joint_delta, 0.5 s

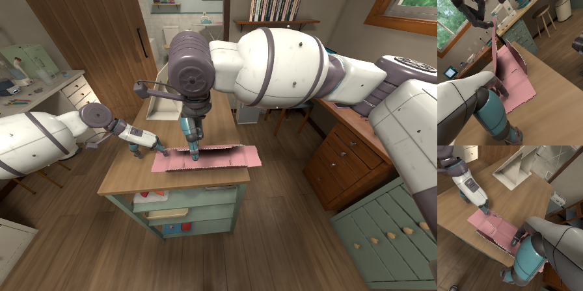R joints 117 31 -81 124 80 -99 91, 534 30 187, -37 -1 -93, 93 0 -37, 36, tips 22 19 152, 22 95 148, 9 55 84. L joints 93 62 -74 105 102 -59 -58, 674 243 23, 14 2 -99, -2 100 2, 60, tips 21 -4 153, 21 -114 154, 9 -55 93. Torso joints 430. Base. Head -6 46. Camera 216 -8 525, 69 -7 -72, -10 -99 0

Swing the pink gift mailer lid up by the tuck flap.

R445506455559449524557494t500504500i500496500m500500501 L506491487499471489519499t500500500i502502501m500500499 T498 B500500500 E499500
